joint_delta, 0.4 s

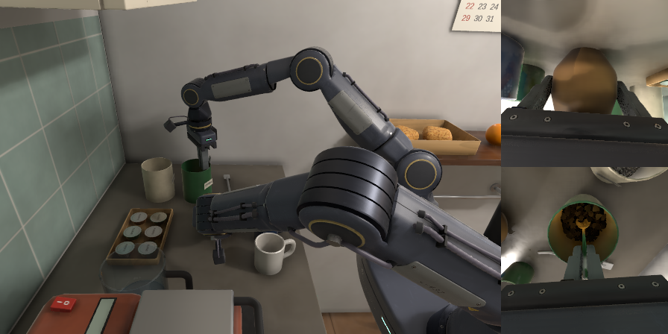R joints 6 46 -21 56 -6 75 133, 579 -407 108, -4 -2 -100, 49 -87 0, 7. L joints -19 66 13 74 31 32 -92, 520 -215 50, 0 -76 -65, 100 0 0, 90. Torso joints 558. Camera 479 435 563, -5 -88 -48, -100 3 3

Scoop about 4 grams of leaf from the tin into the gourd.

R522464524560534420475493 L500500500499500501500492
